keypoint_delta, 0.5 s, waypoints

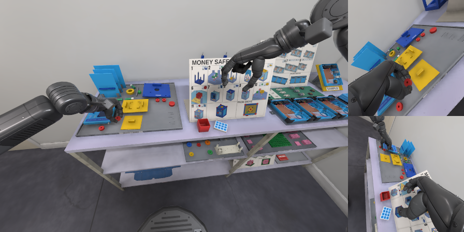R 208 211 344, -1 100 0, -81 -1 59, 49, tips 15 15 124, 24 79 125, 6 80 125, -10 40 66, -21 39 59. L -257 401 362, 3 100 1, -16 2 -99, 16, tips 15 -31 124, 24 -62 125, 6 -62 125, -10 -43 56, -22 -42 51. Base. Head -4 38. Camera 472, 1 73 68, 100 -1 0

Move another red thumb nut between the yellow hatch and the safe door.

R399492487469500480534501519t499500500i500499500m500499500r500500501l500500501 L474525494503499514498500485t501487496i499507498m500507497r500501500l500500500 B500500500 E501499
